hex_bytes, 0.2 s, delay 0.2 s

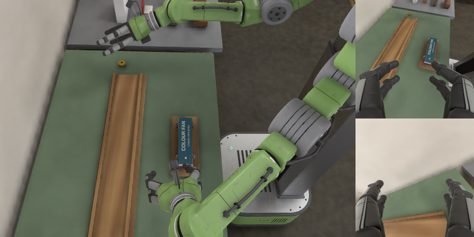R -212 743 782, -91 35 -23, -3 51 86, 126, tips 18 -74 147, 18 74 147, -18 74 147, -18 -74 147. L 2 751 311, -18 70 69, 97 0 25, 67, tips 18 42 147, 18 -41 147, -18 -42 147, -18 42 146. Base. Camera 931, 2 84 55, 100 -3 0

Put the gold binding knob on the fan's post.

74E92F8386DF6C969500080080080080080080080080080080080080080080080080080080076C800800800800800800800800800800800800800800800
